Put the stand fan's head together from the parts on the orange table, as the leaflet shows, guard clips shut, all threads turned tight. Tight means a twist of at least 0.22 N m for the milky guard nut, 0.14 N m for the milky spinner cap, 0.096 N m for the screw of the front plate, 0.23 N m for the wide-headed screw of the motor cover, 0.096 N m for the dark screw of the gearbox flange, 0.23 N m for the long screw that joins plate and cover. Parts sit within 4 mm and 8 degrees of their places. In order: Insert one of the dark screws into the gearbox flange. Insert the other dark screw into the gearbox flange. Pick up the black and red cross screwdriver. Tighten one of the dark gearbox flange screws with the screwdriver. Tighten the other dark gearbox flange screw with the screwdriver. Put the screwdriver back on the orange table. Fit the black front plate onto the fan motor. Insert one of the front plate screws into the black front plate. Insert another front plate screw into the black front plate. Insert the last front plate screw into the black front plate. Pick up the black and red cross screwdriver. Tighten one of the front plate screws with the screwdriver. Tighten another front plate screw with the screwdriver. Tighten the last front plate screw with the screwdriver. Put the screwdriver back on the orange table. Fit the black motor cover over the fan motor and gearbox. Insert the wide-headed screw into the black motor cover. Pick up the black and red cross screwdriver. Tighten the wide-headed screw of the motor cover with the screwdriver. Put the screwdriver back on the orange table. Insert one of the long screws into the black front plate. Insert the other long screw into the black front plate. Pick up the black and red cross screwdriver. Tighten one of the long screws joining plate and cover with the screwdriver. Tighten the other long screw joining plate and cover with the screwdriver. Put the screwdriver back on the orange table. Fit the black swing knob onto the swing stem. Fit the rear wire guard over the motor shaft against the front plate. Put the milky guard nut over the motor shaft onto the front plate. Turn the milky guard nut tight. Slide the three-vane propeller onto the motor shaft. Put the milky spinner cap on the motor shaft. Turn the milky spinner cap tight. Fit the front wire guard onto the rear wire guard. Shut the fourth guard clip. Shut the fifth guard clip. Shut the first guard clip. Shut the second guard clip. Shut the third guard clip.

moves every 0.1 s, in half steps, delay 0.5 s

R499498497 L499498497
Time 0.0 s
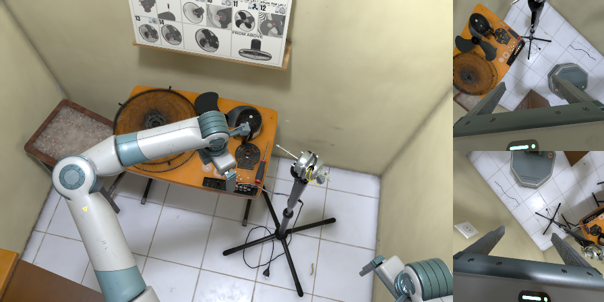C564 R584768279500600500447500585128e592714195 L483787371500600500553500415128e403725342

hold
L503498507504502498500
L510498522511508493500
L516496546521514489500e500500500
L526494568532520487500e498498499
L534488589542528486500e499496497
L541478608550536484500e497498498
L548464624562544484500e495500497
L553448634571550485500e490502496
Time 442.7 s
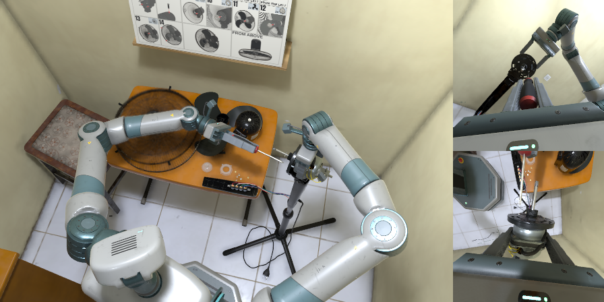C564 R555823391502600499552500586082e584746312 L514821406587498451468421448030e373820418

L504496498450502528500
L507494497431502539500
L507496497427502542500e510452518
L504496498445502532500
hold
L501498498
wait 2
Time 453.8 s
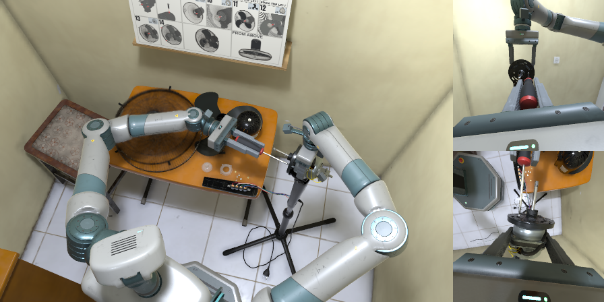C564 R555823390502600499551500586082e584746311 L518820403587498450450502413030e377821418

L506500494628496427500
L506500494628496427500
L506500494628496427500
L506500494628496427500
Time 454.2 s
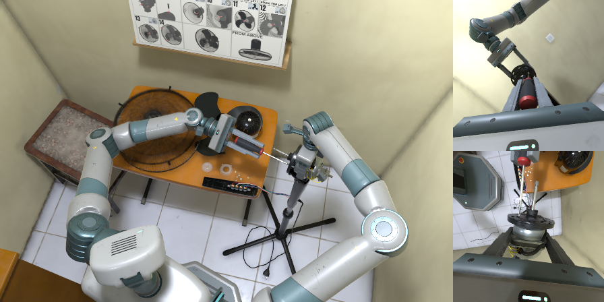C564 R555823390502600499551500586082e584746311 L518820403587498450467573440030e378831414

L505500496628496427500
L505500496628496427500
L505500496628496427500
L507498497628496427500
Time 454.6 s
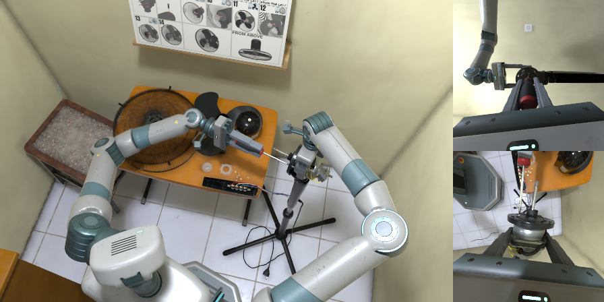C564 R555823390502600499551500586082e584746311 L518820403587499450503600503030e381839409

L507498497628496427500
L507498497628496427500
L505498496628496427500
L505498496628496427500
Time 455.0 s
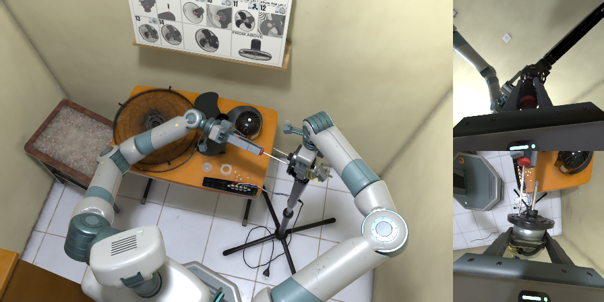C564 R555823390502600499551500586082e584746311 L518820403587499450538567564030e385847404

L505498496628496427500
L505496496628496427500
L506496494622496430500
L506496494591496448500
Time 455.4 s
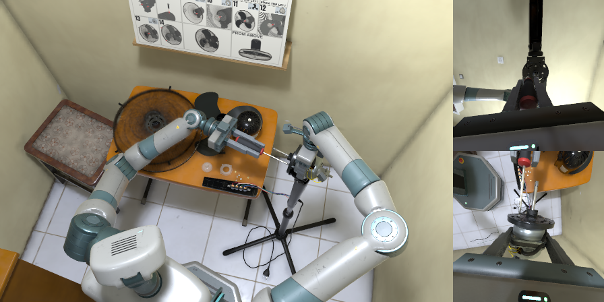C564 R555823390502600499551500586082e584746311 L519820403587499450550494587030e390853400

hold
L503498495523498486500
hold
hold
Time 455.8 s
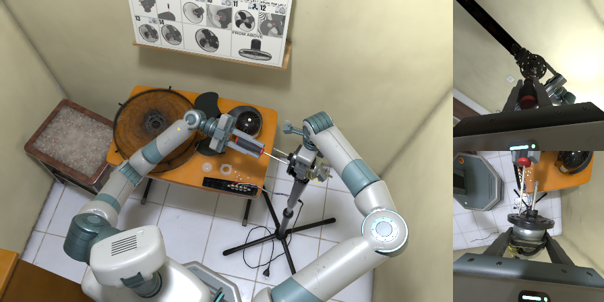C564 R555823390502600499551500586082e584746311 L519820404587498450532425558030e395857395

hold
L498498499
L493498503496500502500
L492498502463500522500
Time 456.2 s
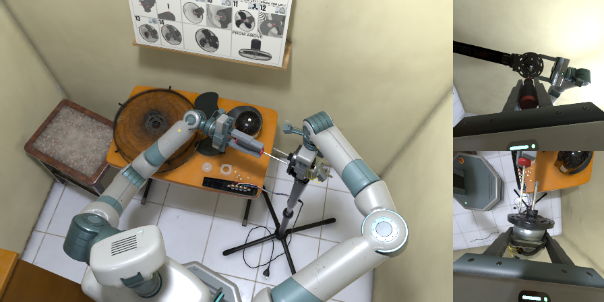C564 R555823390502600499551500586082e584746311 L519820403587498451516407532030e397859394

L492500502425502541500
L494500499396502558500
L497500498382504565500
L498498496377504569500
L497500498374504570500
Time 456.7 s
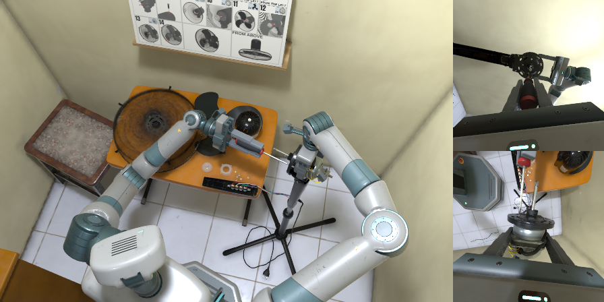C564 R555823390502600499552500586082e584746311 L519820404587498451516407533030e396858394

L497498498373502572500
L497498498373502572500
L498498496373502572500
L498498496373504572500
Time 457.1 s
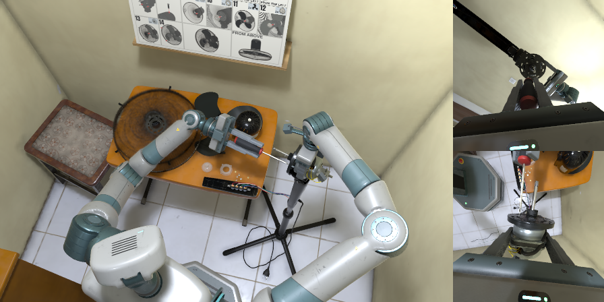C564 R555823390502600499552500586082e584746311 L518820404587498451540445573030e392855397

L498498496373504572500
L499496497373504572500
L498496499373502572500
L497496498373502572500
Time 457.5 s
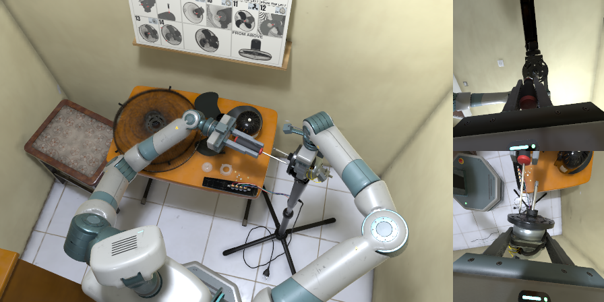C564 R555823390502600499552500586082e584746311 L518820404587498451548521585030e386850402

L497496498374502570500
L498496496374504570500
L499496497374504570500
L500496500373504572500
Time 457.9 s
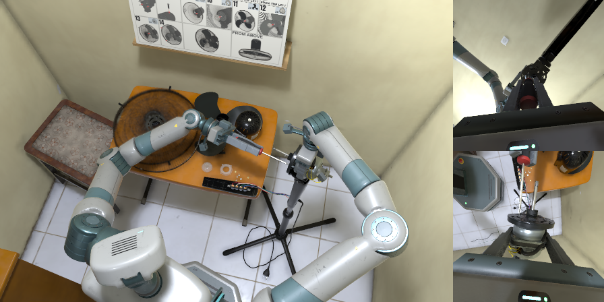C564 R555823390502600499552500586082e584746311 L518820403587498450528585546030e382843407

L500496500373504572500
L498496499375504573500
L498496499375504573500
L498498499375504573500
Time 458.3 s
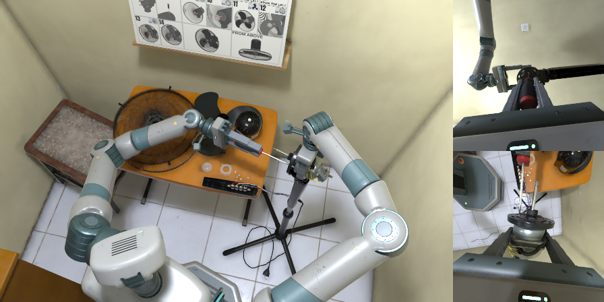C564 R555823390502600499552500586082e584746311 L517820403587497451491597479030e378835411

L499498502373504572500
L500498500373502572500
L499498502373502572500
L500498500380504567500
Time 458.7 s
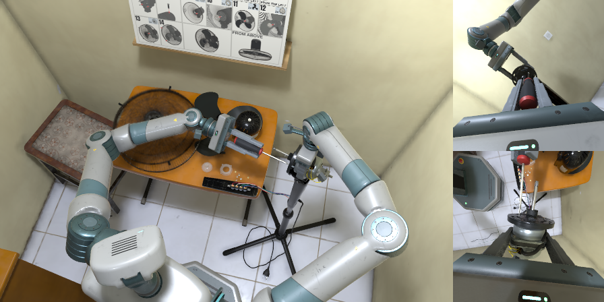C564 R555823390502600499552500586082e584746311 L518820403587497450459552425030e376826416

L500498500413502549500
L500498500449502529500
hold
hold
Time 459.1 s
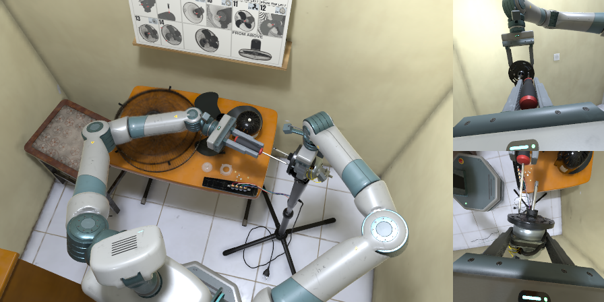C564 R555823390502600499552500586082e584746311 L518820404587498451452476416030e375816420

hold
hold
L500498496
L503498495
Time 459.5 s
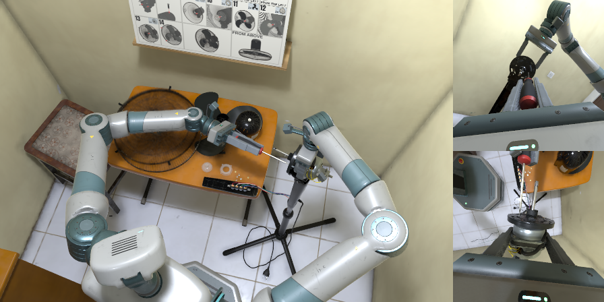C564 R555823390502600499552500586082e584746311 L518820404587498451464430439030e376811422

L507498493
L510498492507500497500
L508498491539498479500
L505496492576498458500
L505498492605496441500
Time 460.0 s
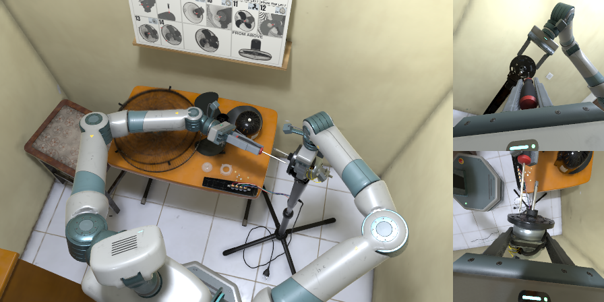C564 R555823390502600499552500586082e584746311 L518820404587498451464428440030e376811422

R498498499 L505498492621496431500e510568476
L504498493627496428500e511570474
L504498493627496428500
L504498493627496428500
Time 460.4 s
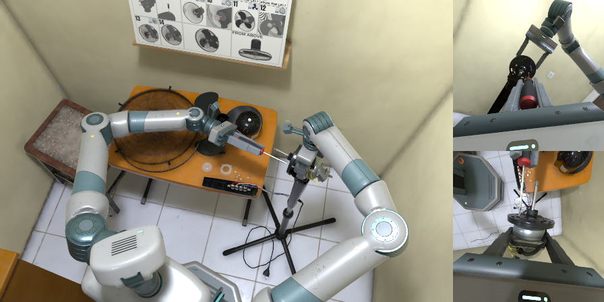C564 R555823390502600499551500586082e584746311 L518820403587498451459442430030e376813421

L504500493628496427500
L504500493628496427500
L506500494628496427500
L506500494628496427500
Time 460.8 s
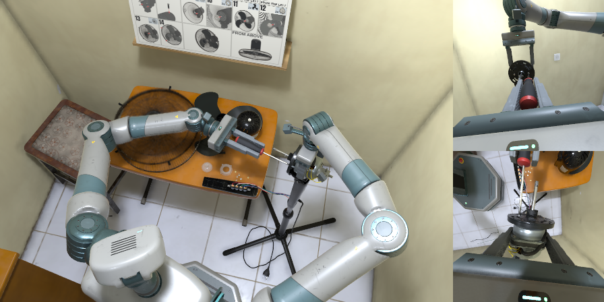C564 R555823390502600499551500586082e584746311 L518820403587498451451514414030e377822418

L506500494628496427500
L506500494628496427500
L506500494628496427500
L506500494628496427500
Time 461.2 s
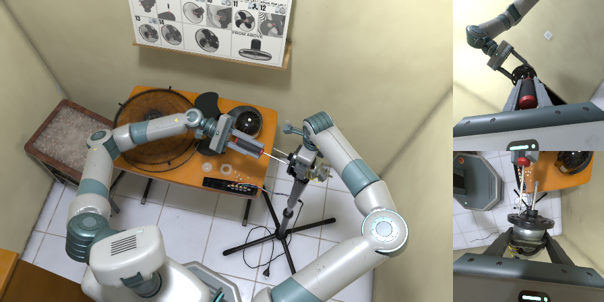C564 R555823390502600499551500586082e584746311 L518820403587498450472580447030e378831414

L505500496628496427500
L507500497628496427500
L507498497628496427500
L507498497628496427500
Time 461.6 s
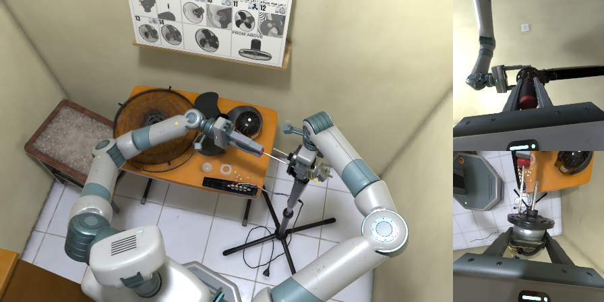C564 R555823390502600499551500586082e584746311 L518820403587498450509599512030e382840409

L507498497628496427500
L505498496628496427500
L505498496628496427500
L505498496628496427500
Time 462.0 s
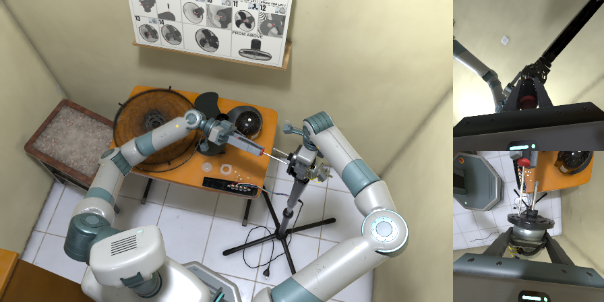C564 R555823390502600499551500586082e584746311 L519820403587498450541558570030e386848404

L505496496628496427500
L505496496628496427500
L505496496621496431500
L506496494588496449500
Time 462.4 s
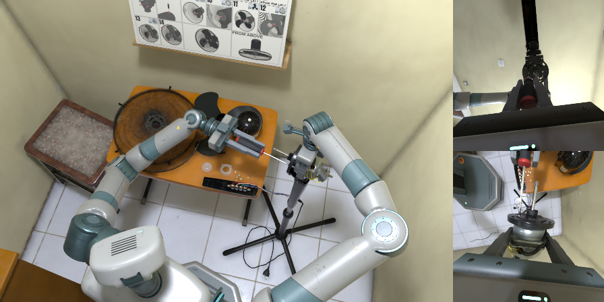C564 R555823390502600499551500586082e584746311 L519820403587498450549483586030e391853399

L506498494552498469500
hold
hold
hold
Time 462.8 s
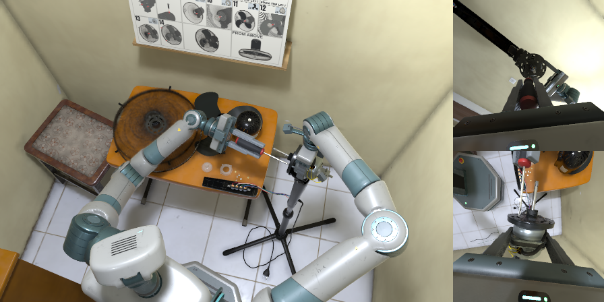C564 R555823390502600499551500586082e584746311 L519820403587498450527418551030e396858395

hold
L498498499
L492498502493498503500
L491498504463500522500
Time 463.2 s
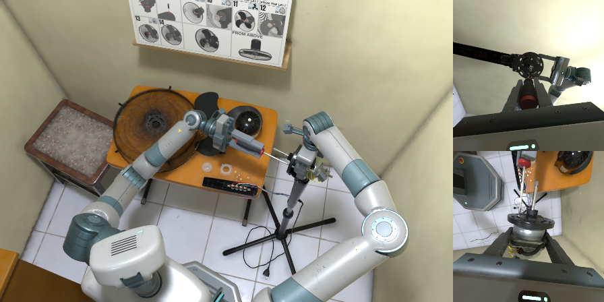C564 R555823390502600499551500586082e584746311 L519820403587498450516406531030e397859393

L492498502424502542500
L496498500395504559500
L497500498380504567500
L497500498377502569500
L497500498374502570500
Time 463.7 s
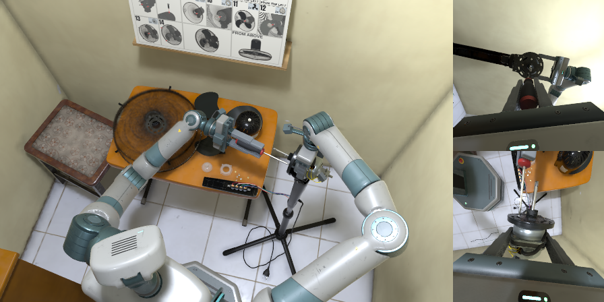C564 R555823390502600499551500586082e584746312 L519820404587498451518408536030e396859393

L497498498374502570500
L498498496373504572500
L498498496373504572500
L498498496373504572500
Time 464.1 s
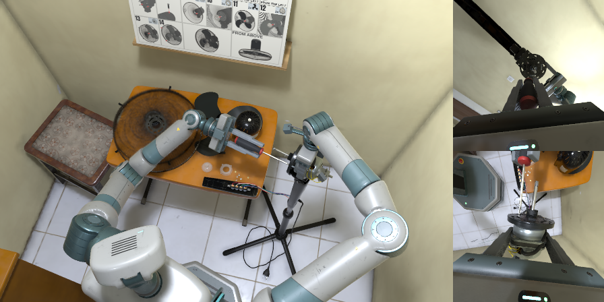C564 R555823390502600499552500586082e584746311 L518821404587498451543454578030e392855397

L497498498373502572500
L497496498373502572500
L497496498373502572500
L499496497373504572500
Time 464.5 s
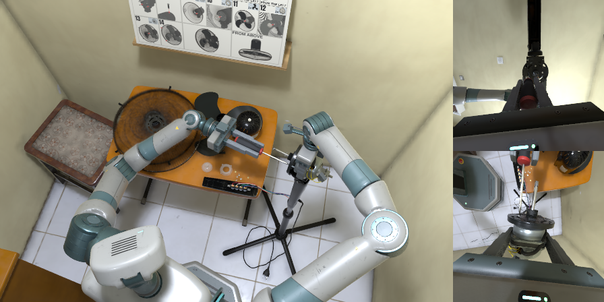C564 R555823390502600499552500586082e584746311 L518820403587498451548531582030e387850402

L499498497373504572500
L498496499373504572500
L498496499373502572500
L498496499373502572500
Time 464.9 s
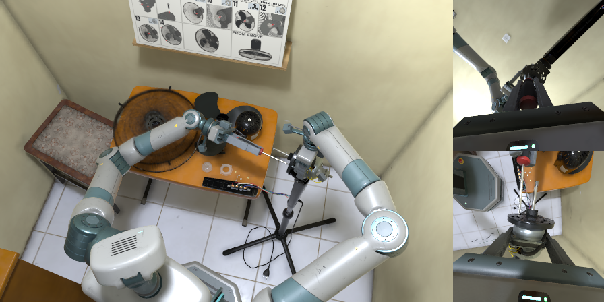C564 R555823390502600499552500586082e584746311 L518820403587498451524589538030e382843406

L498496499373504572500
L500496500373504572500
L500496500373504572500
L500498500375504573500
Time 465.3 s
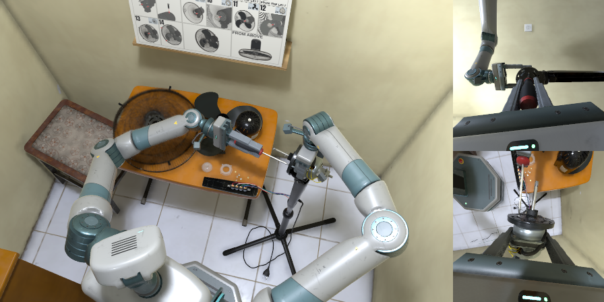C564 R555823390502600499552500586082e584746311 L518820403587498451486594471030e379835411

L499498502375504573500
L499498502375504573500
L499498502373502572500
L500498500380502567500
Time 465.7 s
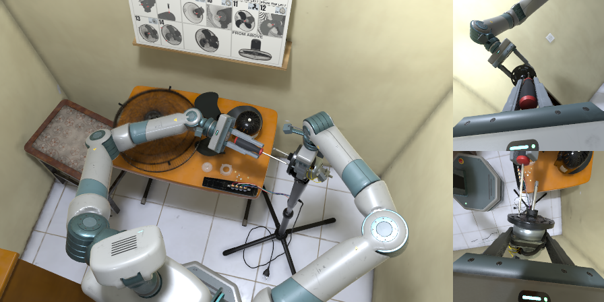C564 R555823390502600499552500586082e584746311 L518820403587497450456543421030e377826416

L498498499413502549500
hold
L498498499478500512500
hold
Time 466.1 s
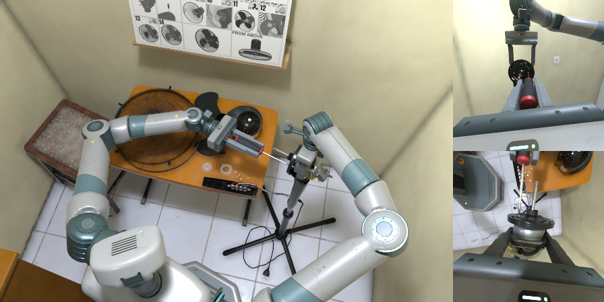C564 R555823390502600499552500586082e584746311 L518820404587498451453465419030e376817420

hold
hold
L502498497
L503498495
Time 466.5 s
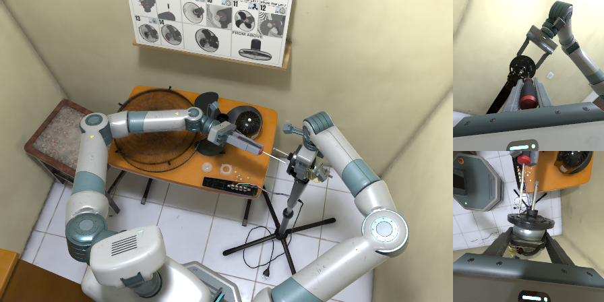C564 R555823390502600499552500586082e584746311 L518820404587498451464429439030e376812421

L507498493
L510496492507500497500
L508496491539500479500
L506496494576498458500
L504498493605498441500
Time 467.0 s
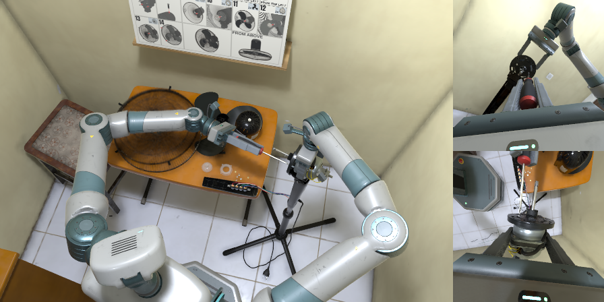C564 R555823390502600499552500586082e584746311 L518820404587498451465428440030e376812421

L504498493621496431500
L504498493625496427500
L504498493628496427500
L504498493628496427500e516572470
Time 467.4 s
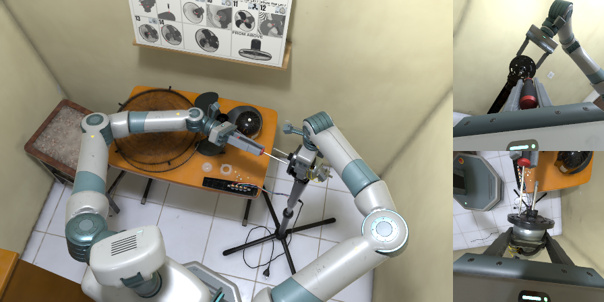C564 R555823390502600499551500586082e584746311 L519820403587498451459442430030e377813421

L504500493628496427500e519572469
L504500493628496427500e523572467
L504500493628496427500
L506500494628496427500
